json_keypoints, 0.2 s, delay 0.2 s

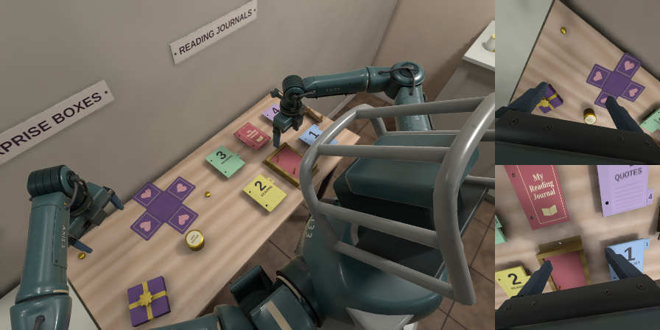R 464 -212 86, -1 -1 -100, 16 -99 1, 99. L 462 410 185, 1 0 -100, 50 -87 0, 110. Base. Camera 33 274 822, 46 -34 -82, -60 -80 -1
{"right": {"points": [465.1, -211.4, 205.8, 455.0, -153.7, 85.3, 474.0, -271.2, 86.2]}, "left": {"points": [460.3, 409.5, 304.9, 494.1, 353.4, 185.1, 429.0, 466.0, 184.6]}, "base": [0.0, 0.0, 0.000]}

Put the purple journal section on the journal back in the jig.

{"right": {"points": [550.9, -269.0, 206.9, 541.3, -211.6, 86.2, 560.3, -329.1, 87.5]}}
